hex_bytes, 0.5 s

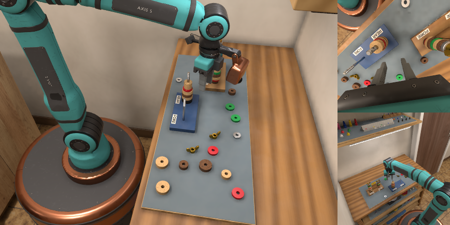R 127 599 741, 0 100 0, 55 0 84, 40. Camera 712, 0 71 71, 100 0 0

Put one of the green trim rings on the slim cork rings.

4EF98B9E97FC800880970
